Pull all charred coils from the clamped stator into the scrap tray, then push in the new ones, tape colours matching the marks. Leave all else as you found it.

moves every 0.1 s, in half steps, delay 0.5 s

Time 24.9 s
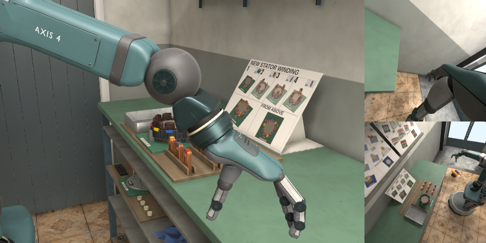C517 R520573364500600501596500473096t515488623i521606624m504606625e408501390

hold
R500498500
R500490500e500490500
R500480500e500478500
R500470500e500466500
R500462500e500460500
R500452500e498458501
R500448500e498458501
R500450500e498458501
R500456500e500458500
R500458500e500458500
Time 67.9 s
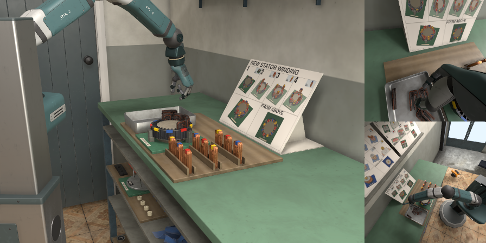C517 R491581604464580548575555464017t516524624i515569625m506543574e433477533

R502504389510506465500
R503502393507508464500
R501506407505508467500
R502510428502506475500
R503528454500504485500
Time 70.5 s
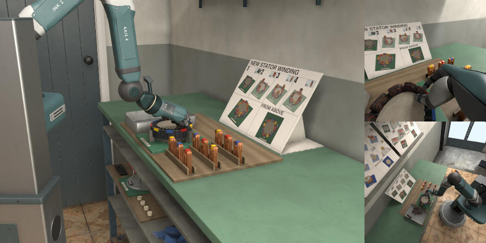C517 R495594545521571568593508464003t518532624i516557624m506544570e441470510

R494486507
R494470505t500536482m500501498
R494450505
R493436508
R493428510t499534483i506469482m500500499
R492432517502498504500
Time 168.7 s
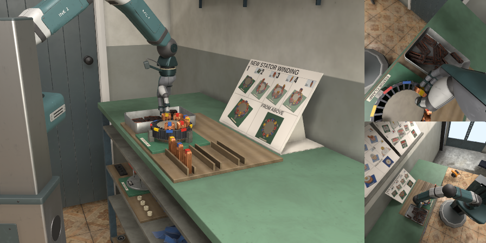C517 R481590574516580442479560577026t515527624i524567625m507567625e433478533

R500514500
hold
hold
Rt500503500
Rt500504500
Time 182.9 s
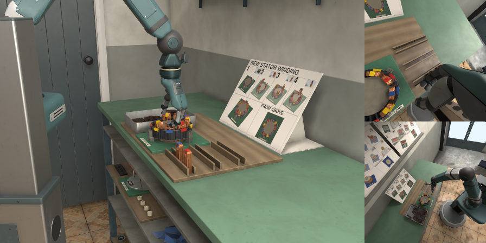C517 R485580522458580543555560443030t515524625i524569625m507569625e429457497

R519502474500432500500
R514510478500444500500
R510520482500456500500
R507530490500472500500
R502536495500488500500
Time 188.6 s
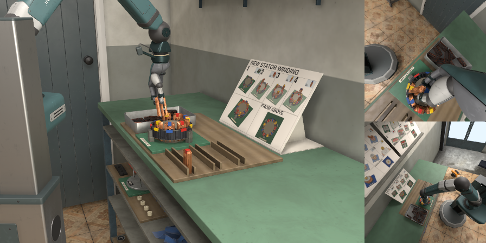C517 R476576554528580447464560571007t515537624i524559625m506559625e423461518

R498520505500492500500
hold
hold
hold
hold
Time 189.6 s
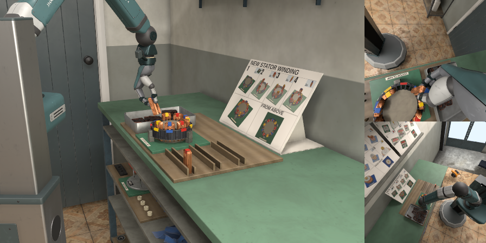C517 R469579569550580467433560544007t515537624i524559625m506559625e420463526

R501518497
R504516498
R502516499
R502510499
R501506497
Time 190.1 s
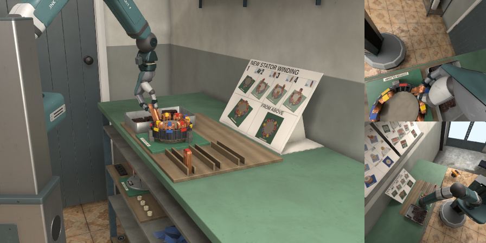C517 R469586569550580466434560545007t515537624i524559625m506559625e422466528

R505506496
R506506495
R508506494t499509497m500498499
R510506493500502500500t499507498i500498500m500499500
R510506493t500502500i500499500m500499500
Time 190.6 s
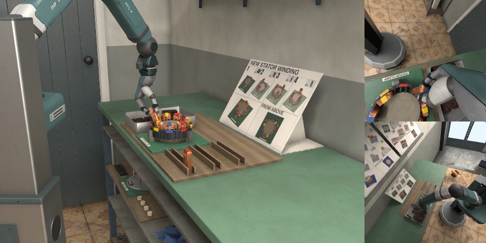C517 R470589569550580466434560545007t515536624i523557625m506558624e424467529

R510504493t500499500i500501500m500499500
R508502494t500497500i500503500m500501499
R506502495t500496500i500504500m500503499
R504502498t501493500i500507500m499505500
R498502501t501493499i500507499m499506500
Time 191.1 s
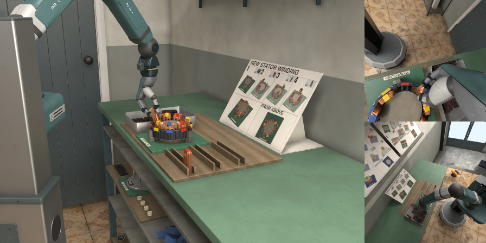C517 R471590568550580466434560545008t514536624i523558625m507560625e424468529

Rt500496500i500504500m500503501
Rt500499500i500501500
Rt500501500
hold
R499500503
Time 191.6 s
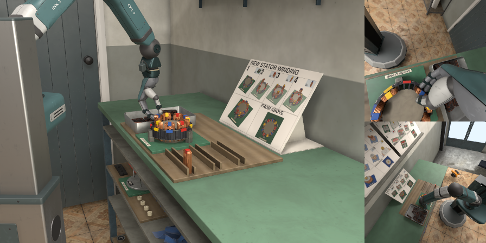C517 R473590567550580466434560545022t515528625i524565625m506565625e425468529

R490498507
R484498512
R485504511
R494512505
R498516501
R499514498
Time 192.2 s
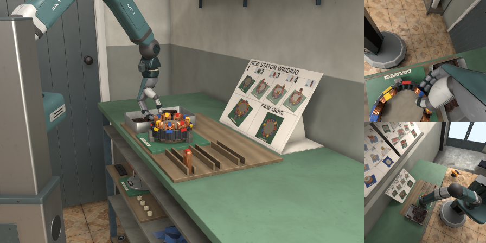C517 R472590567550580466434560545026t515526624i524567625m507567625e425468529

hold
hold
Rt501503500
R502506499t501504500
R502502499t501505500
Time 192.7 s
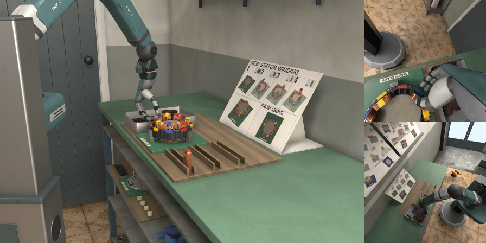C517 R469592569550580466434560545027t515525624i524567625m507567625e424469531

R503480497
R504456494500502500500t501503500i500502501m500502500
R507444486500510500500t500499500
R510448473500522500500t500497500i500501500
R518470459500536500500
R525488444500548500500t500498500
R531498433500556500500
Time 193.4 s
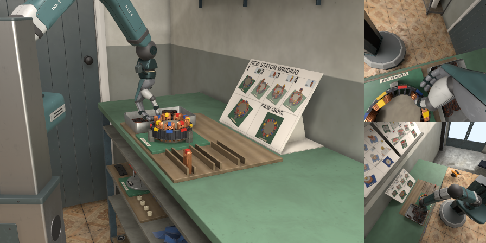C517 R469591569550580466434560545026t515527625i524567625m507567625e424468530

R534500425500562500500
R535500422498564501500
R537500422500564500500
R536500420500564500500
R535500418500564500500
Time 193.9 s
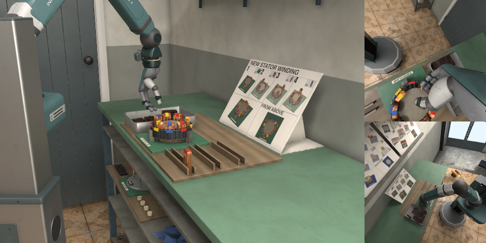C517 R473581560540580455448560561029t515525625i524569625m507569625e423462522

R536500420500562500500
R536500420500562500500
R535500418500564500500
R535498418500564500500
R534498416500564500500
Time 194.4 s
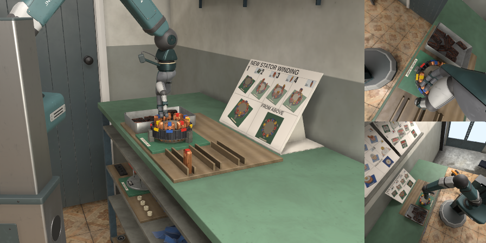C517 R482581538507580440491560579030t515525625i524569625m507569625e429462512

R534500416500562500500
R534500416500562500500
R532502421500558500500
R526508433499550498500
R519518450499538498500
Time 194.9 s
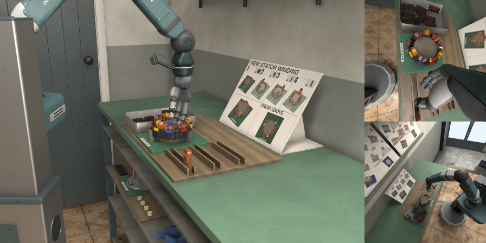C517 R491581516472580447538560570030t515525625i524569625m507569625e435462501

R512530468500522500500
R504538485500510500500
R501528497
R500510500
hold
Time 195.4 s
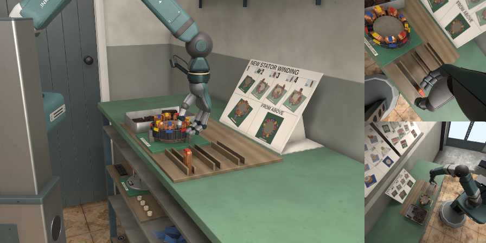C517 R499581496448580470569560540030t515525625i524569625m507569625e441465490

R500500500
hold
hold
hold
R498524501
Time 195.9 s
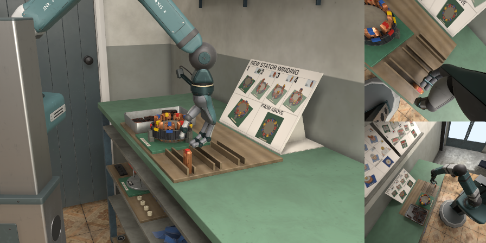C517 R500588492445580476573560532030t515525625i524569625m507569625e445469488

R498548501
R500554500
R500546500t500506500i500495500m500495500
R498532501
R500518500t500505500i500495500m500495500
R500508500t500505500i500495500m500495500
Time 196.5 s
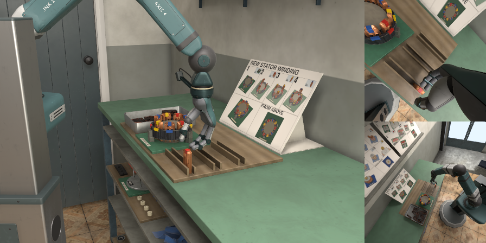C517 R500592492445580476573560532030t515525625i524569625m507569625e446469488

R500504500t500505500i500495500m500495500
Rt500502499i500500499m500499499
Rt500506498i500499499m499498498
Rt501509497i499497499m499496498
Rt501509497i499496499m500495498
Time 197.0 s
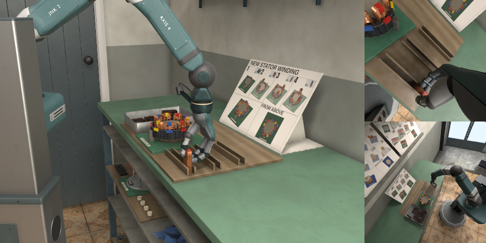C517 R500601492445580476573560532019t515530625i524564625m507564626e451475489

Ri499496499m500494498
Rt500506499i500495499
R497498499t500505499m499493498
R503490501
R506484504
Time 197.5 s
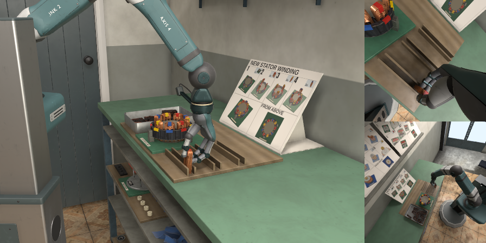C517 R500601492445580476573560532014t516534624i523562625m506563625e451475489

R511484506
R517488508t500506499i499496499
R516490506t500506498
R513482505i499496499
R508458503t500506499i499495499m500496499
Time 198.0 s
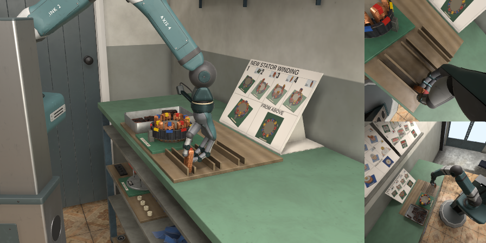C517 R501600492445580476574560532012t516535623i524561625m506562625e451475489

R503436501t500506499
R500422500
R497420503500498500500t500508497i500495498m500495498
R492438512500486500500
R487460524500472500500
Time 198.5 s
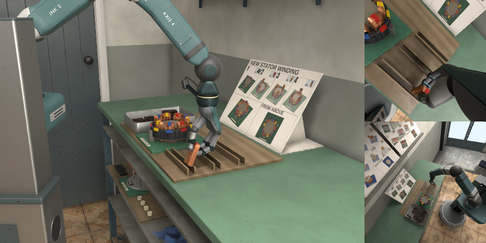C517 R505595494445580476573560532008t515536623i523559625m506559624e451475489

R478480539499454503500
R471494551499440503500
R465500558500432500500
R461500560500428500500
R460500562500426500500
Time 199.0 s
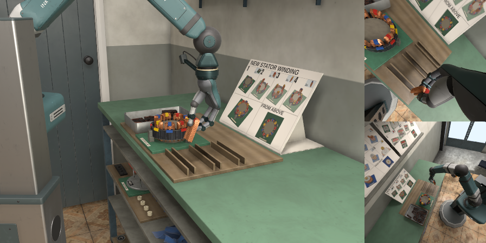C517 R504577496447580472571559537007t515536623i524558625m506559625e442466490

R461500560500428500500
R461500560500426500500
R461500558500426500500
R460500556498426501500
R459498554498428501500
